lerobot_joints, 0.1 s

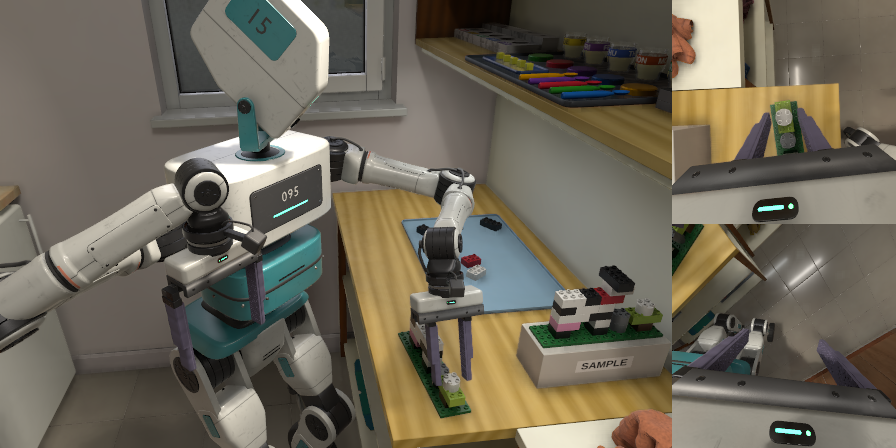R joints 106 73 -68 132 -60 113 -114, 278 -290 263, 0 0 -100, 0 -100 0, 128. L joints 78 29 -83 100 -111 77 33, 514 43 73, 27 -21 -94, -62 -78 -1, 50. Torso joints 334. Base. Camera 822 -655 775, -58 68 -45, 77 64 -2
{"right_j1.pos": 105.9, "right_j2.pos": 73.0, "right_j3.pos": -68.3, "right_j4.pos": 132.0, "right_j5.pos": -60.0, "right_j6.pos": 113.0, "right_j7.pos": -113.8, "right_grip.pos": 100, "left_j1.pos": 78.2, "left_j2.pos": 28.7, "left_j3.pos": -82.8, "left_j4.pos": 100.1, "left_j5.pos": -110.9, "left_j6.pos": 76.5, "left_j7.pos": 32.8, "left_grip.pos": 39, "t1.pos": 333.6, "forward.pos": 0.0, "left.pos": 0.0, "turn_left.pos": 0.0}

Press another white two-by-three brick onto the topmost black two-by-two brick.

{"right_j1.pos": 105.7, "right_j2.pos": 73.0, "right_j3.pos": -68.4, "right_j4.pos": 132.2, "right_j5.pos": -60.2, "right_j6.pos": 112.9, "right_j7.pos": -113.8, "right_grip.pos": 100, "left_j1.pos": 82.1, "left_j2.pos": 30.3, "left_j3.pos": -81.2, "left_j4.pos": 102.2, "left_j5.pos": -106.6, "left_j6.pos": 80.0, "left_j7.pos": 34.0, "left_grip.pos": 39, "t1.pos": 334.6, "forward.pos": 0.0, "left.pos": 0.0, "turn_left.pos": 0.0}
